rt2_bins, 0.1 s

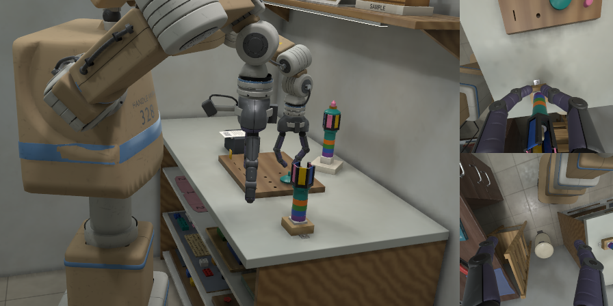R 313 -265 353, 0 0 -100, 0 100 0, 126, tips 0 -74 146, 0 74 147. L 460 321 167, -1 0 -100, 98 20 -1, 12, tips 0 15 145, 0 -14 146. Base. Camera 269 -1119 701, 1 94 -34, 100 1 5

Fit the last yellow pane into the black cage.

0 128 128 128 128 128 128 0 128 128 128 128 128 128 125 134 116 128 127 125 230 128 128 128 128 128 128 128 128 128
